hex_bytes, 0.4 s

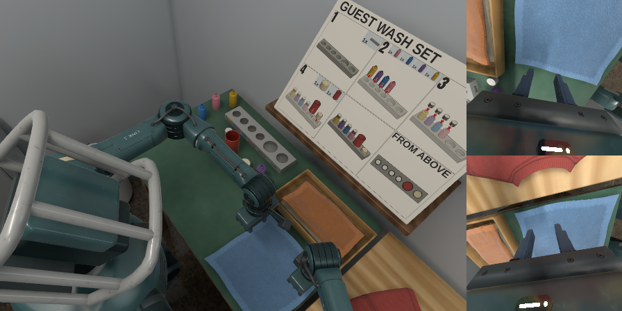R 218 849 216, 5 100 4, -79 7 -61, 41. L 97 849 372, 6 100 5, -79 8 -61, 41. Base. Camera 939, 3 81 59, 100 -4 0

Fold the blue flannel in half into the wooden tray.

81E9B08FE75380D7FF9908149A18FE74E7F57FF956800800800
